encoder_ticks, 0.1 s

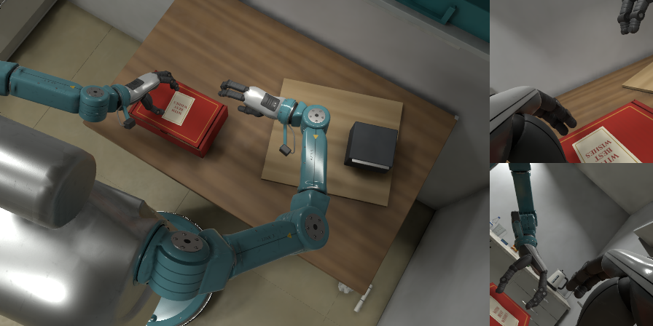R joints 41 41 -47 69 -38 69 82, 471 -149 193, 4 74 -67, 4 67 74, 60, tips 15 9 124, 21 84 125, 4 84 125. L joints 57 38 -94 115 0 -53 104, 435 31 120, 15 -42 -89, -97 12 -21, 60, tips 15 -10 125, 21 -84 125, 4 -85 125. Torso joints 408. Base. Camera 34 -368 1328, 25 11 -96, 38 -92 0
2518,2509,1518,2837,1618,2833,2980,60,15,9,124,21,84,125,4,84,125,2699,2481,976,3355,2043,1450,3229,60,15,-10,125,21,-84,125,4,-85,125,408,0,0,2048

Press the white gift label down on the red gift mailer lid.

2518,2509,1518,2837,1619,2833,2980,60,15,9,124,21,85,125,4,85,125,2668,2461,983,3330,1991,1447,3248,60,15,-9,125,21,-85,126,4,-85,126,408,0,0,2048
